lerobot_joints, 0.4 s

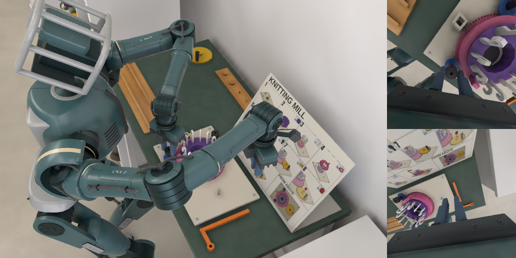R joints 120 27 -114 75 -62 89 27, 537 -170 222, 0 0 -100, 25 -97 0, 14. L joints 97 21 -99 127 -89 81 157, 284 32 70, 0 0 -100, 78 -63 0, 29. Torso joints 319. Base. Camera 334 -840 1143, 3 67 -74, 100 -4 0
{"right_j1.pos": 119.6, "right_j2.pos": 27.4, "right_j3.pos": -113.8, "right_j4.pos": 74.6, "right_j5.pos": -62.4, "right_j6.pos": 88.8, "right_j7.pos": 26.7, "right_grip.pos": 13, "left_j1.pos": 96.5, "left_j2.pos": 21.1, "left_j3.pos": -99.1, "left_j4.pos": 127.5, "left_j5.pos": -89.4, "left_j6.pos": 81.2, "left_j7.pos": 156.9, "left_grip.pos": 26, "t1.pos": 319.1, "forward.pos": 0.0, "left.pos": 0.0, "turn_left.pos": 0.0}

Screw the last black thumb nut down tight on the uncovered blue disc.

{"right_j1.pos": 119.5, "right_j2.pos": 27.5, "right_j3.pos": -113.9, "right_j4.pos": 74.7, "right_j5.pos": -62.5, "right_j6.pos": 88.7, "right_j7.pos": 26.8, "right_grip.pos": 13, "left_j1.pos": 95.8, "left_j2.pos": 21.4, "left_j3.pos": -98.7, "left_j4.pos": 127.6, "left_j5.pos": -90.0, "left_j6.pos": 81.5, "left_j7.pos": 106.3, "left_grip.pos": 0, "t1.pos": 320.1, "forward.pos": -0.1, "left.pos": -0.1, "turn_left.pos": 0.0}
